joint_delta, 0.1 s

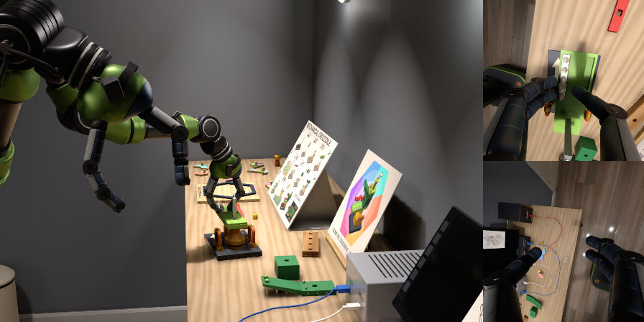R joints 46 1 140 37 -92 133, 423 -463 444, 33 -23 -92, -93 -26 -27, 66, tips 0 -42 145, 12 41 147, -12 41 147. L joints 33 21 62 12 -47 151, 557 522 114, -8 7 -99, 98 19 -6, 21, tips 0 20 145, 12 -18 146, -12 -17 147. Torso joints 817. Base. Camera 479 -1227 650, 7 97 -23, 100 -8 -1

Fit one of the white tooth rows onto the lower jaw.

R501500500501500500501t500500500i500500500m500500500 L500491559491450513502t500502501i500499500m500500500 B500500500
